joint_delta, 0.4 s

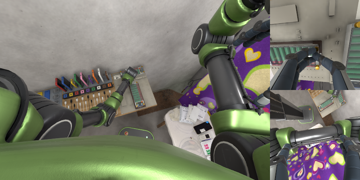R joints -3 76 130 -2 114 2, 271 -208 1622, 0 0 -100, 100 0 0, 126, tips 0 -75 146, 12 74 147, -12 74 147. L joints -15 11 73 -20 -57 -142, 553 120 907, -13 -3 -99, 95 28 -13, 0, tips 0 1 141, 12 -5 145, -12 -1 144. Torso joints 832. Base. Head 10 66. Camera 94 9 1814, 40 7 -91, 17 -99 0

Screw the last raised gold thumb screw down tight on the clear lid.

R500500499500501500500i500500500m500500500 L499500500499500501500t500492492i500511494m500507496 B500500500 E500500
